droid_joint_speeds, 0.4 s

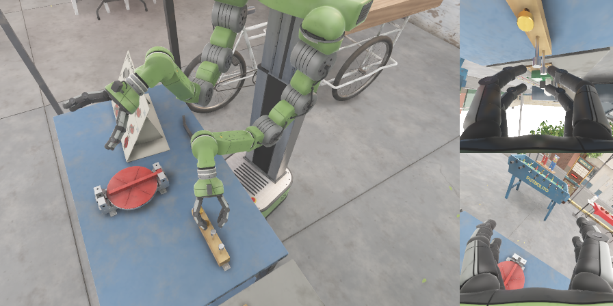R joints -20 40 19 89 130 96 -137, 754 -47 1227, 93 -3 -35, 15 -88 46, 126, tips 18 -74 147, 18 74 147, -18 74 147, -18 -74 147. L joints -8 3 41 74 -4 -112 -2, 624 287 943, 42 60 -68, -82 57 0, 33, tips 18 25 147, 18 -24 146, -18 -25 147, -18 24 146. Torso joints 681. Base. Camera 858 557 1768, -45 -41 -79, -71 70 4

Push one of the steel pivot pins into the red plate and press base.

[0.00, 0.00, 0.00, 0.00, 0.00, 0.00, 0.00, 0.00, 0.000, 0.000, 0.000, 0.000, 0.000, 0.000, 0.000, 0.000, 0.000, 0.000, 0.000, 0.000, 0.09, 0.06, -0.10, -0.10, -0.07, 0.21, -0.08, 0.74, 0.000, 0.000, 0.000, 0.000, 0.000, 0.000, 0.000, 0.000, 0.000, 0.000, 0.000, 0.000, 0.000, 0.000, 0.000, 0.000]
